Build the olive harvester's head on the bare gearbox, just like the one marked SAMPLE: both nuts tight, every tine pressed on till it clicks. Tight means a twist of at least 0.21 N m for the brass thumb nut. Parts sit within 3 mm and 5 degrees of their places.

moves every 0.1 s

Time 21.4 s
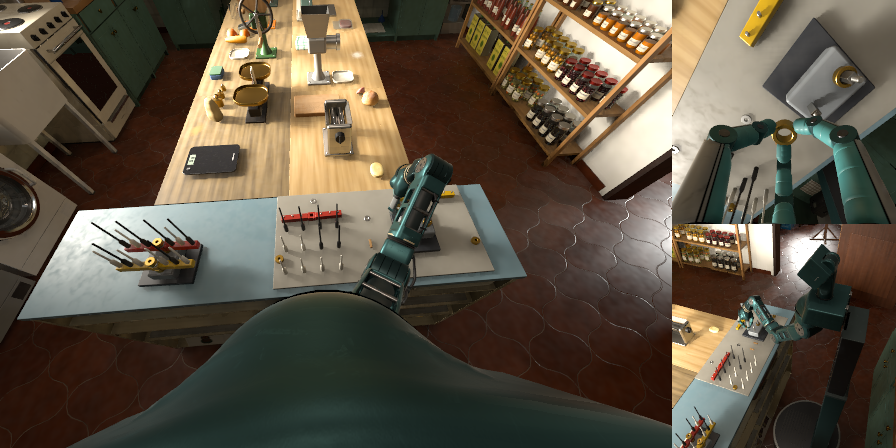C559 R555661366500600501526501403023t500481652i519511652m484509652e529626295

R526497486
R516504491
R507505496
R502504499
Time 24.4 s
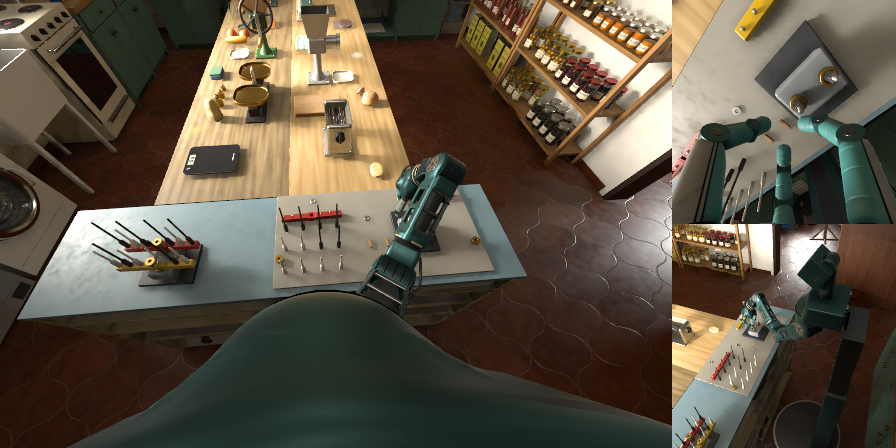C559 R554655363500600500535500406041t500471652i526515652m476514652e530625295

R454478509500489500500m493504500
R451484509499488500500
R450487510499488500500
R450489510500487501500
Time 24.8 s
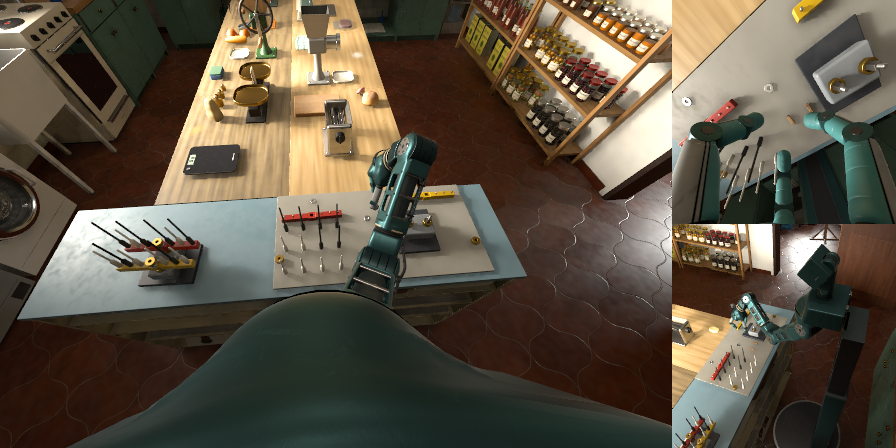C559 R533648367501600500551500414055t500464653i531518653m469518652e522625300

R450491510500487501500
R450492510500486501500
R450492510500486500500
R449493510500487500500
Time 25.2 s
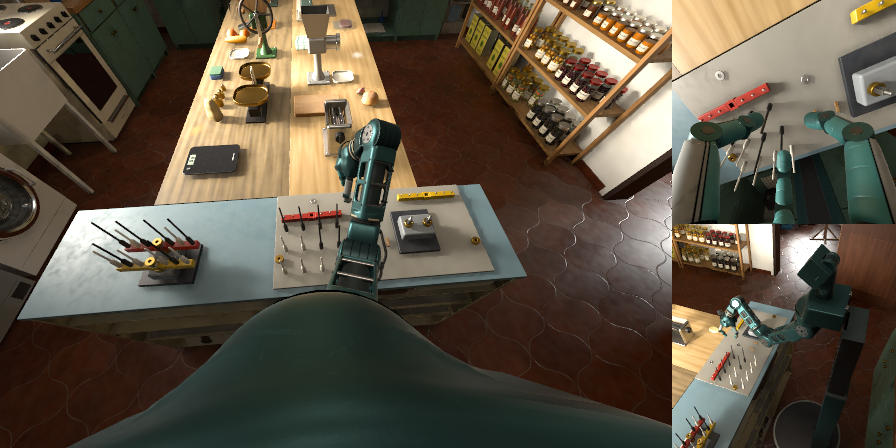C559 R512644372500600500568500426055t500464653i531518653m469518652e513623304

R449496511500487501500
R450504510500486501500
R452513509500487500500
R459526508500488500500
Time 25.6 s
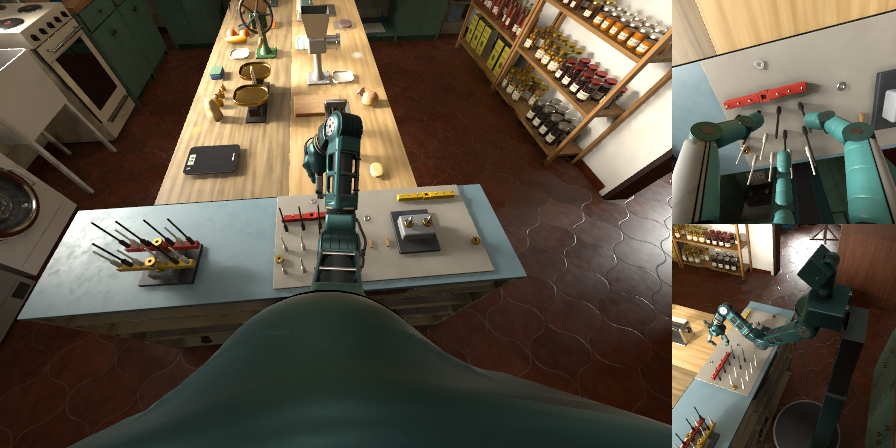C559 R490645376500600500581500441055t500464653i531518653m469518652e503620308

R468536507500489501500
R479545504500489501500
R488549502501490501500
R495546501501492500500
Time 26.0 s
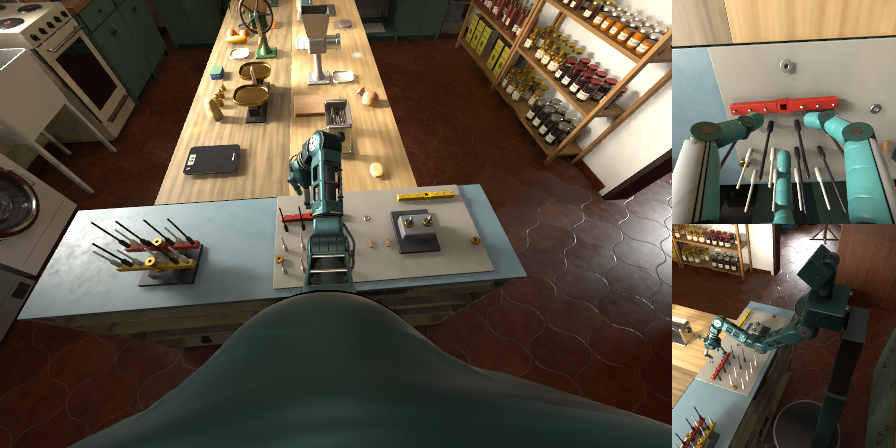C559 R480663378500600499589500455055t500464653i531518653m469518652e498622306

R499541500501494500500
R500531500
R501522500500499501500
R501512500
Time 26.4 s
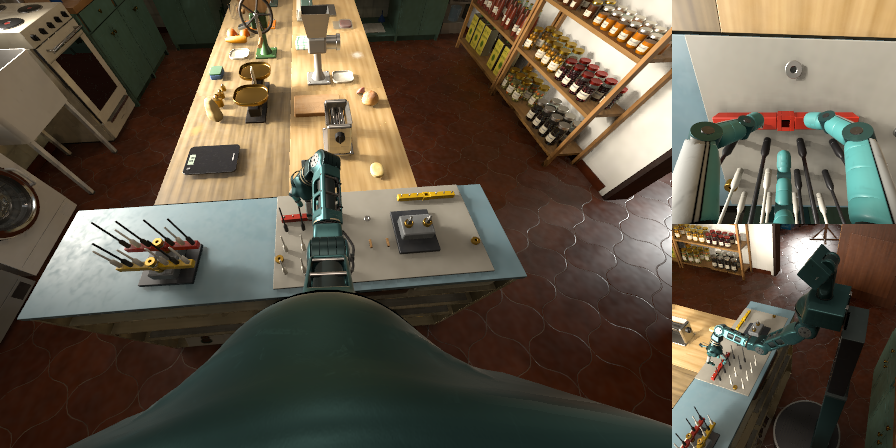C559 R479678378500600500592500460055t500464653i531518653m469518652e498623305

R500505500
R500502500
hold
hold
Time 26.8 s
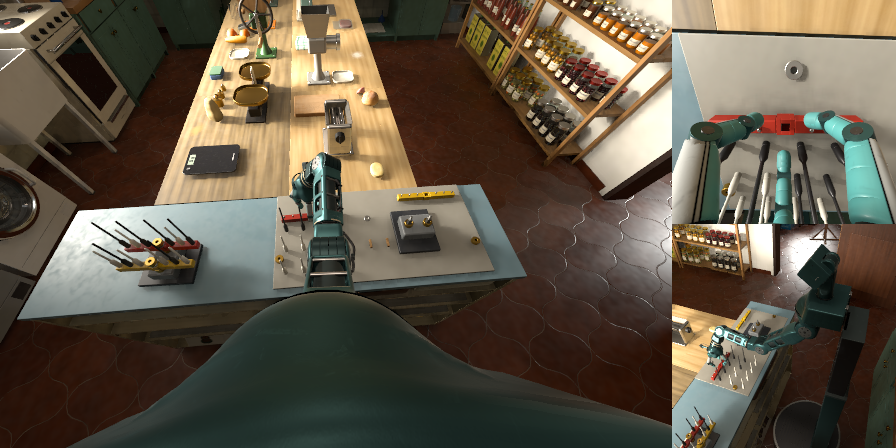C559 R479679378499600500592500460055t500464653i531518653m469518652e498623305

hold
R500503500500499499500
R501507500
R501511500
R501514500
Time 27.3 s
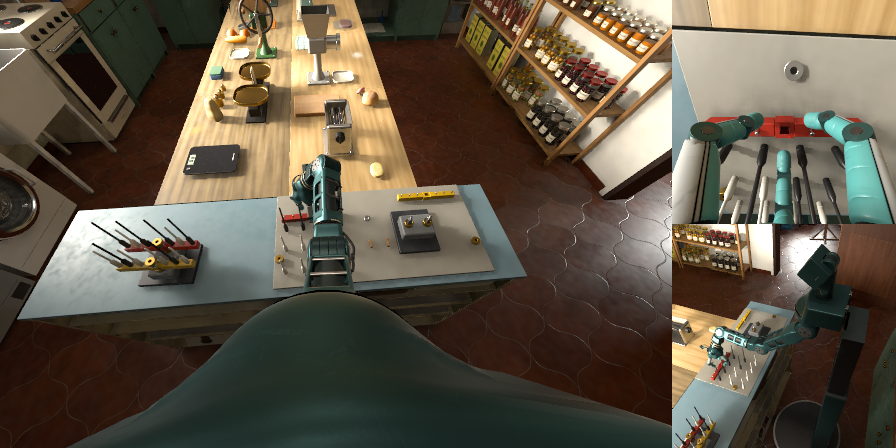C559 R480682378500600500592499461055t500464653i531518653m469518652e498623305

R500513500501500500500
R500511500
R500508500
R500505500
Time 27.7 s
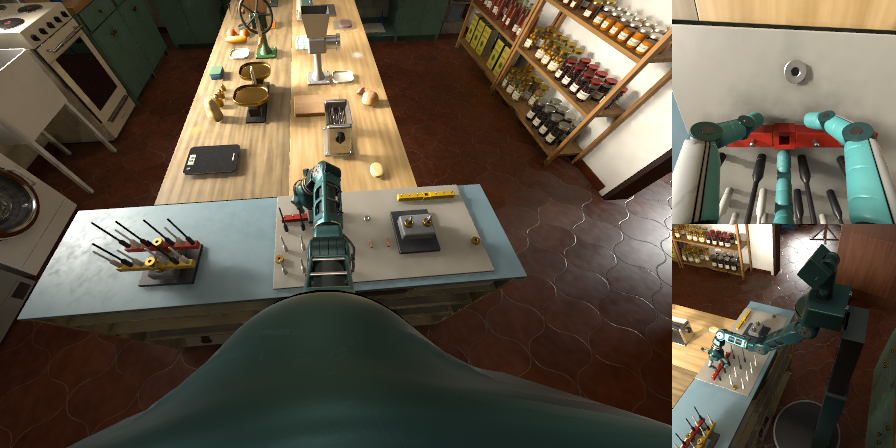C559 R480687378500600500592500461055t500464653i531518653m469518652e498623305

R500502500
hold
hold
Rt500506500i495497500m504498501
Rt500512500i490494500m509495501
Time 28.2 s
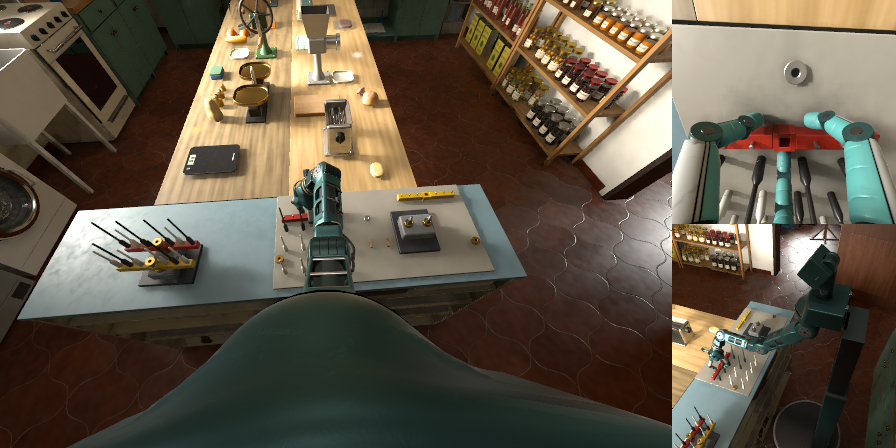C559 R480688378500600500592500461054t500465653i531518653m469518652e498623305

Rm510494500
Rt500508497i489494496m511494496
Rt500502500i498499500m502499500
Rt500505499i494497498m506496498
